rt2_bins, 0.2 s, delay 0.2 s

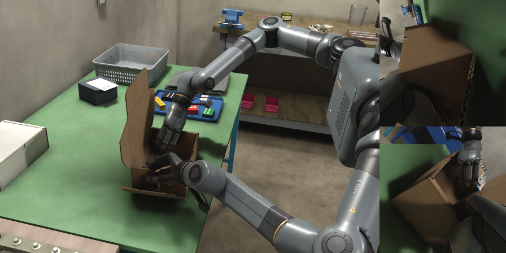R 613 -72 888, 34 5 -94, -3 100 4, 23, tips 17 33 122, 26 73 124, 6 71 125, -15 69 120. L 614 145 907, 88 2 -47, -2 100 0, 0, tips 15 -38 123, 24 -52 124, 6 -52 123, -13 -51 121. Base. Camera 381 963 1548, 14 -86 -49, -98 -18 5

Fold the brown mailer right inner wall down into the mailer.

0 128 127 129 135 129 129 238 128 129 128 128 127 128 128 127 128 128 128 128 128 128 128 128 128 128 255 128 128 128 128 128 128 128 128 128 128 128 128 128 128 128
